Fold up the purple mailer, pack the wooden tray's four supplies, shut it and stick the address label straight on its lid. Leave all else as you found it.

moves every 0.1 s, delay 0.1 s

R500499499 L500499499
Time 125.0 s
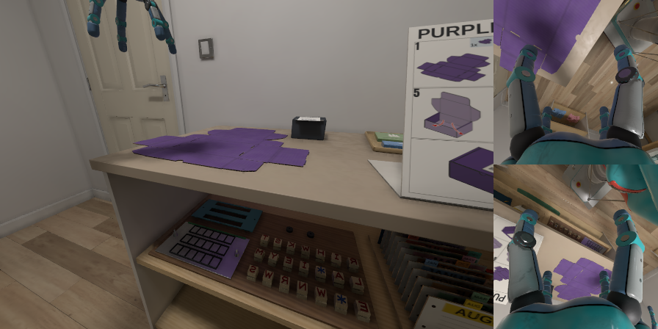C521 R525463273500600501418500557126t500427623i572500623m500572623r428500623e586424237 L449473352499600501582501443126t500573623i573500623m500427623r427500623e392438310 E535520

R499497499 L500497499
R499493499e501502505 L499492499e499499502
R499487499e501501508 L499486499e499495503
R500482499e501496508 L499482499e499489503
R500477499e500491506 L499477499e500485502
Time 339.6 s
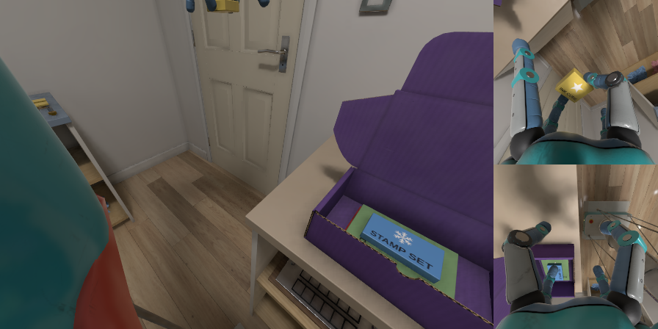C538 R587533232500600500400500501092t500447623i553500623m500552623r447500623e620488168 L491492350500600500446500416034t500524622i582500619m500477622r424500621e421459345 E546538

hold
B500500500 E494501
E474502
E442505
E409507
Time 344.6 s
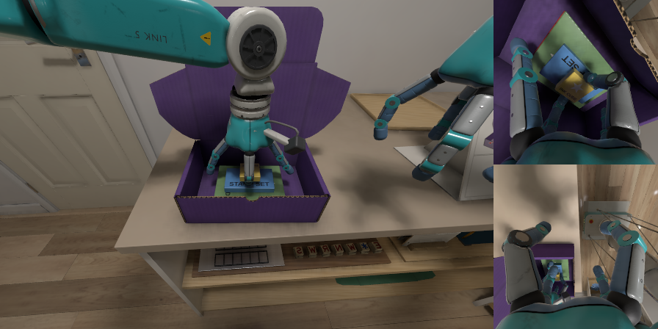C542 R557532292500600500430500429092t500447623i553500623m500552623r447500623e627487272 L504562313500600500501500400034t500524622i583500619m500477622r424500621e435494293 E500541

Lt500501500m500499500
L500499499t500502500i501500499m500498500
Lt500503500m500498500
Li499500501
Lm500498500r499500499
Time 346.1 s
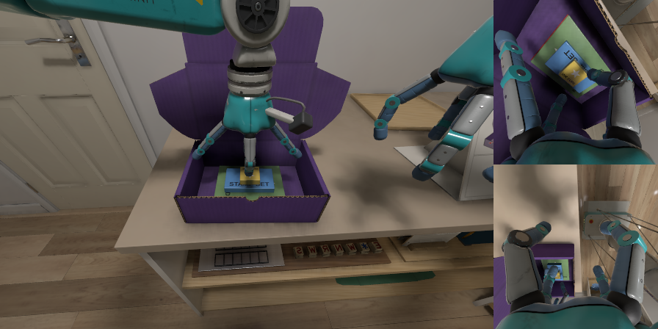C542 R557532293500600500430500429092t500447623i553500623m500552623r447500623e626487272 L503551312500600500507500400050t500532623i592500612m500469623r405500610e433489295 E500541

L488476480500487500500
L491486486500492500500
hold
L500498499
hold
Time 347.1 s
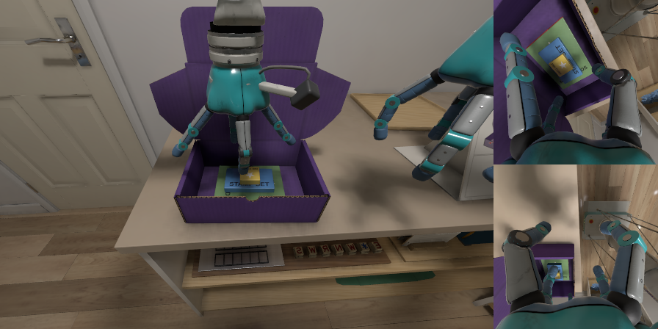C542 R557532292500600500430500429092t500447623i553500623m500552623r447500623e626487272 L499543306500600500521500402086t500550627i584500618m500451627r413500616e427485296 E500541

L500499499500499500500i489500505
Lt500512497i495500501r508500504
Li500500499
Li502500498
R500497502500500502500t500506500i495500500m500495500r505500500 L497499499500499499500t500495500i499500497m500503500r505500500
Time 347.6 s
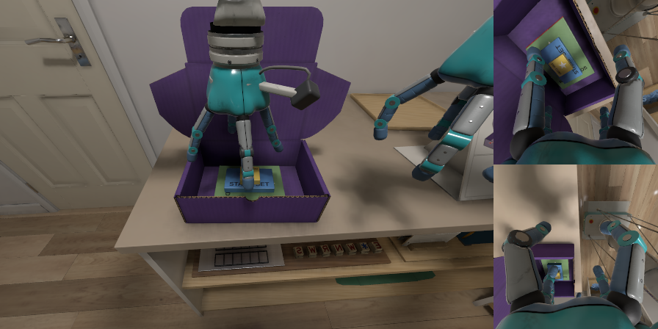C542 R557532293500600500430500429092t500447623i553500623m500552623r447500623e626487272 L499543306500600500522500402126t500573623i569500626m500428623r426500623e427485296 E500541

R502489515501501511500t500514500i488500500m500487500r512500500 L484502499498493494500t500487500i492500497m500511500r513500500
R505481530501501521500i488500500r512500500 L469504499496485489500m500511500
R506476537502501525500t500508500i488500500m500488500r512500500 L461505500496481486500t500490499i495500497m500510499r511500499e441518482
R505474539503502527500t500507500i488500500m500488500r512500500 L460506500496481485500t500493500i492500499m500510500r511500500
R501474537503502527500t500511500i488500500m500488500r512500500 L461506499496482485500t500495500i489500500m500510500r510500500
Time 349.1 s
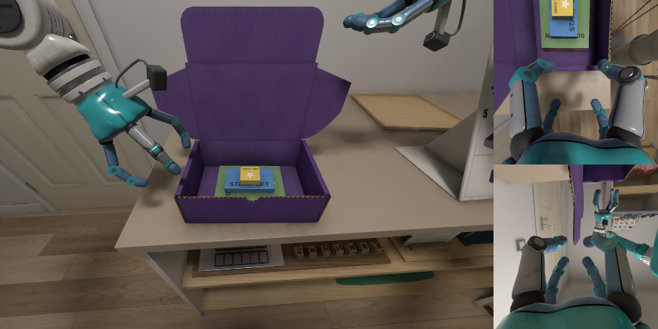C542 R539499332408537508468436430038t500474623i525500623m500525623r475500623e624502268 L467549307543590501564470430084t500549623i547500623m500453623r453500623e380496271 E500541

Lm500498500
R498500499i501500500 L499501499i501500500
R490503500 L498511498
R482506501501501500500t500505500i495500500m500495500r505500500 L498521498
R480507502t500505499i493500498m500493498r507500498 L498520498
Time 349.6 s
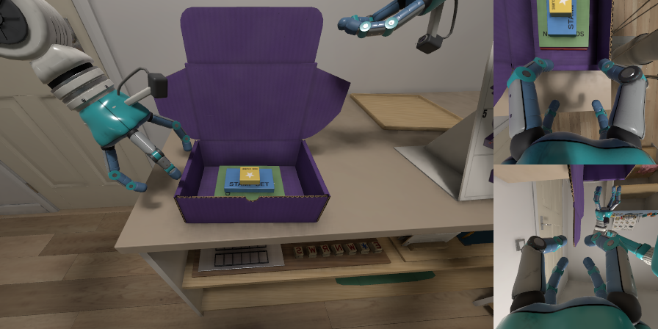C542 R536500332408537509468436430039t500474623i526500623m500526623r474500623e623502268 L467552307543590501564470430086t500550623i549500623m500451623r451500623e380497271 E500541

R482505502t500515493i478500490m500478490r522500490 L499513499
R485505501t500504499i494500498m500494498r506500498 L500509499500501500500
R487504500t500512495i484500492m500484492r516500492 L499510499
R492503501t500493504i508500505m500508505r492500505 L499510499
Rt500494503i510500505m500509505r491500505 Lt500499501
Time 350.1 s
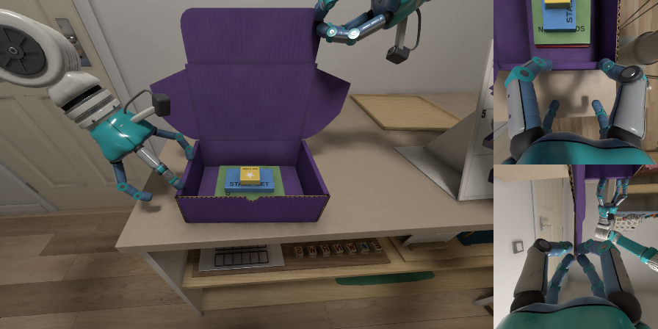C542 R528503333408537510467437430009t500487619i510500617m500510617r490500618e618505272 L467557307545589501563469429087t500550623i550500622m500450623r451500623e380500270 E500541

Ri514500506m500513506r487500506
Rt500502501i501500502m500501502r499500502
Ri496500500m500496500r504500500 Li499500502
Rt500505500 Lt500498500
R500499500t500505500i495500500m500495500r506500500
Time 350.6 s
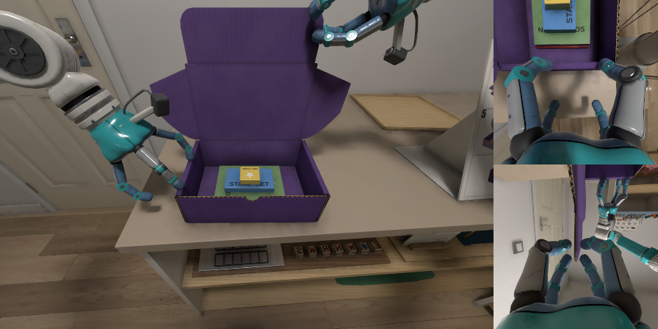C542 R528503334408537510467437430021t500483623i517500623m500517623r483500623e618505272 L467557307546589501562468429087t500551623i550500622m500450623r451500623e380500269 E500541

Rt500505500i495500500m500495500r505500500
Rt500505500i495500500m500495500r505500500
Rt500505500i495500500m500495500r506500500 Lt500497501
Rt500505500i495500500m500495500r505500500 Li498500502
Rt500502500i495500500m500495500r506500500
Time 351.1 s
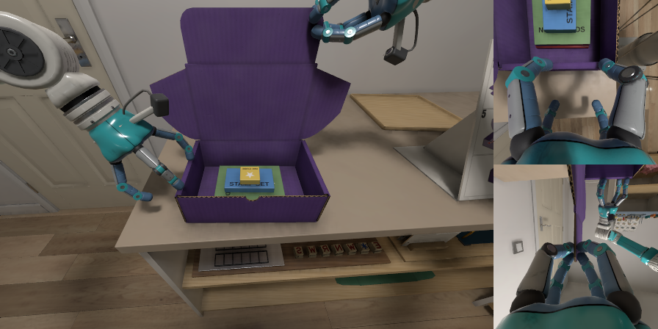C542 R528503333408537510467437430008t500490623i511500623m500511624r490500624e618505272 L467557307546589502563469429087t500551623i550500623m500450623r451500623e380500269 E500541

Ri498500499m500498499r502500499
Rt500513491i481500487m500481487r519500487
Rt500525481i467500471m500467471r533500470
Rt500531473i461500459m500461458r539500457 Lt500496500
Rt500529475i462500461m500461460r538500459
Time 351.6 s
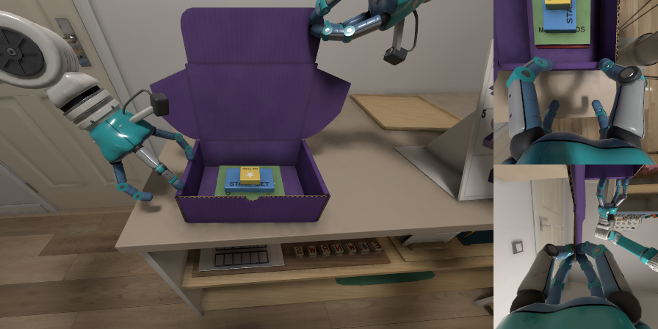C542 R527503333408537510467437430003t500492622i508500622m500509623r493500622e618505272 L467557307546589502563469429087t500550624i550500623m500450623r451500623e380500269 E500541

Ri462500460m500461459
hold
Rr537500460 Lt500496500
R501499500501501500500
R501500496507499500500
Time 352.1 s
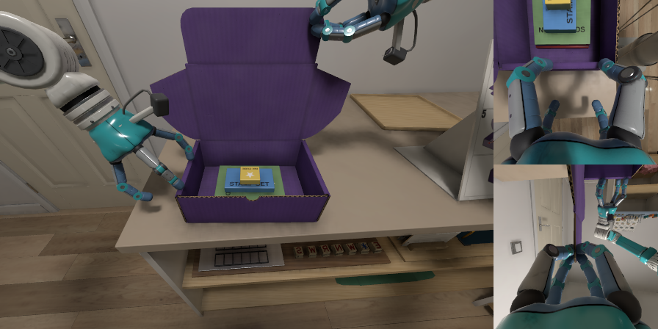C542 R527503333408537509468437430002t500493622i508500622m500508623r493500622e617505272 L467557307546589502563469429087t500550623i550500623m500450623r451500623e380500269 E500541

R501502492514497500500 Lt500495500
R501503491518497500500 Li497500501
R501504491519497500500e502515486
R501505493519497500500
R501506494519496500500
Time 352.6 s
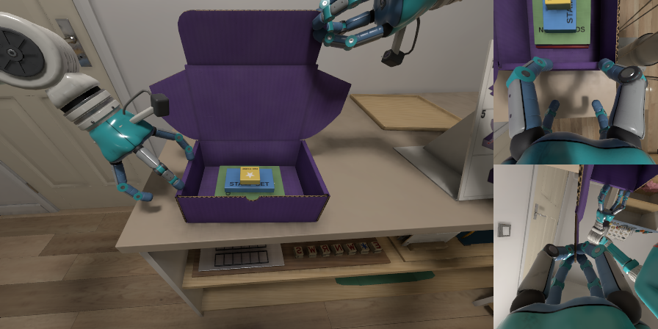C542 R527504329407534513473458414001t500493622i508500622m500508622r493500622e619509268 L467557307546589502563469429087t500550623i550500623m500450623r451500623e380500269 E500541

R501507495519497500500 L499509499498500503500
R501508496519497499500
R501508496519497499500 Lt500495500
R501508497518497499500
R501506499512498499500t500527477r538500460 Lt500494500
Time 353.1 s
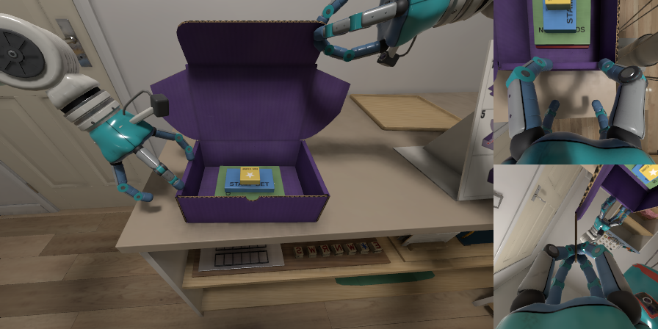C542 R527507326406528517479489403001t500494622i508500622m500508622r493500622e619515262 L467557307547588502563468429087t500550623i550500623m500450623r451500623e380500269 E500541

Li496500502
hold
hold
R501506500508499499500
R501509499515498498500 Li495500501
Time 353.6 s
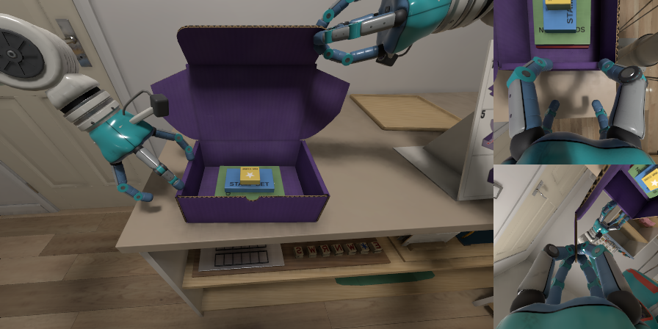C542 R527507326405527518480497402000t500494621i508500622m500508622r493500622e619517261 L467557307547588502563468429087t500550623i550500623m500450623r451500623e380500269 E500541

R501510498518497498500
R501511498519497498500
R501512499519498498500
R501511499519498497500
R501512500519498497500
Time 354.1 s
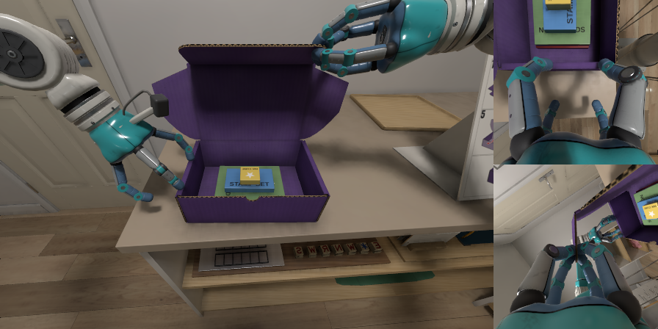C542 R527512324405521523485534407000t500494621i507500622m500508622r493500622e617523255 L467557307547588502563468429087t500550623i550500623m500450623r451500623e380500269 E500541

R501512501518498497500
R501512501518499497500 Lt500493500i494500501
R501512501518499496500
R501512501518499494500t500526478r538500459
R501512502518499493500
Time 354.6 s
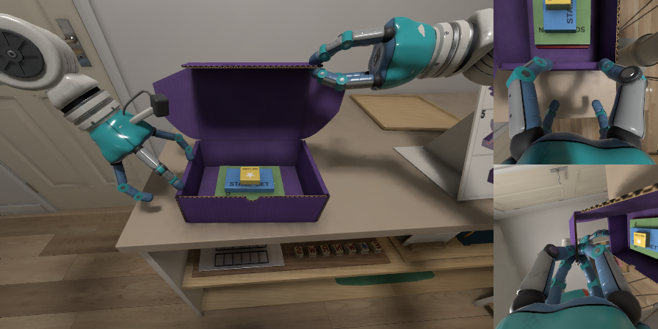C542 R527517324405516528488563424000t500494621i507500622m500508622r493500622e614529250 L467557307547588502563468429086t500550623i550500623m500450623r451500623e380500269 E500541

R501512501518500492500
R501512501517500492500
R501512502517500492500
R501512503518500491500e495506494
R501512503517500491500 Li493500501
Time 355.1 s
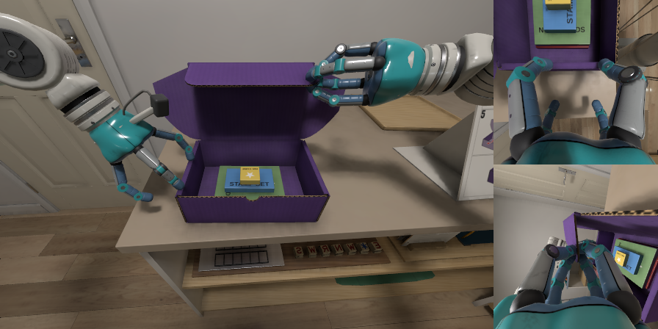C542 R527521325407515533495584446001t500494621i508500623m500509623r493500622e613531247 L467557307547588502563468429086t500550623i550500623m500450623r451500623e380500269 E500541

R501512504517500490500t500525479i462501459m500461457
R501512504517500490500
R501511504517500490500
R501511504517500489500 Lt500492500
R501511504516500489500t500524480i461501457
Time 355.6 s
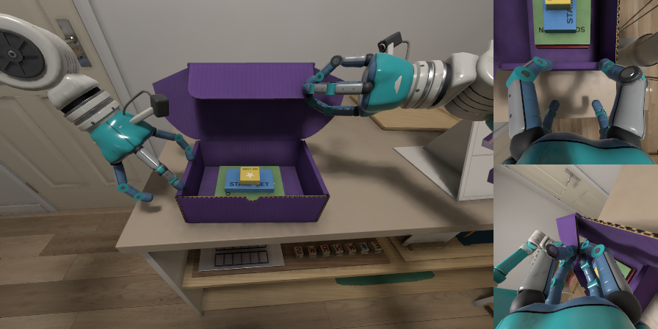C542 R527525326408514537505597476002t500494621i509500623m500509624r492500623e610534244 L467557307547588502563468429086t500550623i550500623m500450623r451500623e380500269 E500541

R501510504516500489500
R501510504517500488500t500524481i461501457m500459455r539501459 Li493500500
R501510504517500488500
R501509503514500489500t500523482i460501456m500459454r539501459
R501505501503500494500i460501455m500459453r539501458 Li492500501
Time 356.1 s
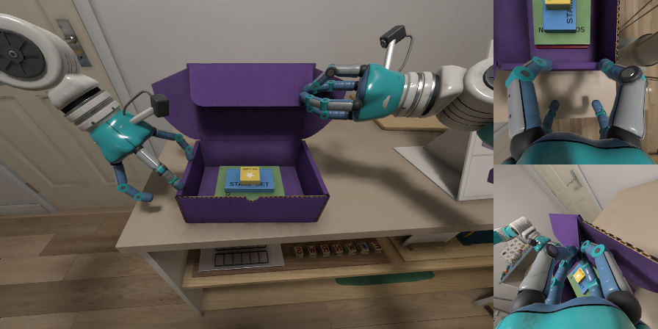C542 R527528328410514541518598507002t500495620i510500624m500510624r492500623e609535243 L467557307547588501563468429086t500550623i550500623m500450623r451500623e380500269 E500541

R501501499491501499500t500523483i460501456r539501459
R501498497484501502500i460501455r539501458
R501497497483501503500i460501455r539502458
R501496497483501503500i460502455m500459452r539502459
R501496497483501504500t500523483i460502455r539502459 Li491500501
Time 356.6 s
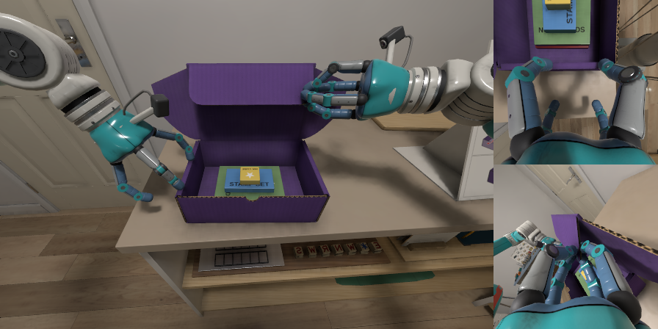C542 R527526326409516538513599490002t500494621i509500624m500510624r492500623e610534243 L467557307547588501563468429086t500550623i550500623m500450623r451500623e380500269 E500541

R501496497483502505500i460502455r539502459
R501495497483502505500i460502455r538502459
R501495496483501505500i460502455r538502459
R501496496483501504500i460502455r538502460 Li491500502
R501495496483501504500i460502455r538502459 Lt500491500
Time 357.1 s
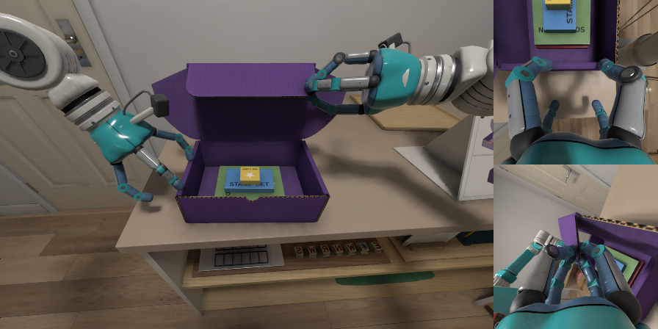C542 R527523323407516533501592461001t500494621i509500623m500509623r493500622e612533244 L467557307547588501563468429086t500550623i550500623m500450623r451500623e380500269 E500541

R501494497482501504500i461502455r538502459e504497502 Li490500502
R501493497482501503500i460502454r538502459
R501493497482501503500i461502455r538502460
R501493496482501503500t500523483i461502455r538502460
R500493496482501503500i461502455r538502460
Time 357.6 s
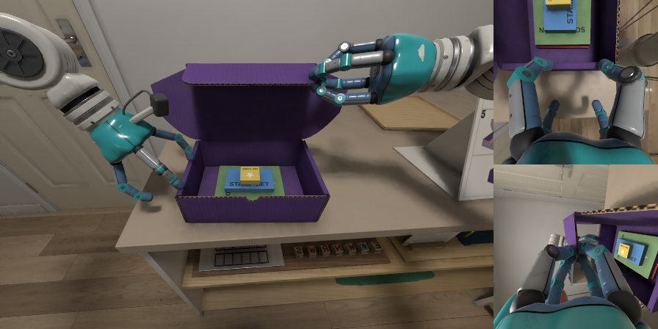C542 R527519321406517528494576435001t500494622i508500623m500508623r493500622e614531246 L467557307547588502563468429086t500549623i550500623m500450623r451500623e380500269 E500541

R500493497482501503500i461502455r538502460
R500493497483501503500t500518488i467502469m500466468r532502472 Li491500501
R500496498489500501500t500506497i486501492m500486492r513501493
R500499499495500500500t500499500i501500500m500501500r499500500 Li490500500
R500500500t500498500i502500500m500502500r498500500
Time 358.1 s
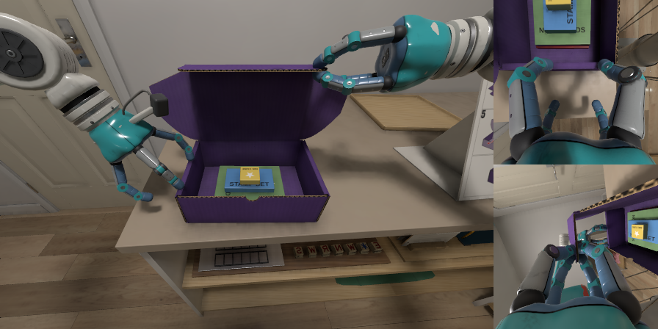C542 R528516319405519524490557418003t500493622i509500623m500509623r492500623e616528248 L467557307547588502563468429086t500549623i550500623m500450623r451500623e380500269 E500541

Rt500497500i503500500m500503500r496500500
Rt500496499i503500499m500504499r496500499
Rt500489500i510500499m500510499r489500500
Rt500487501i509500500m500510500
Rm500506500r493500501
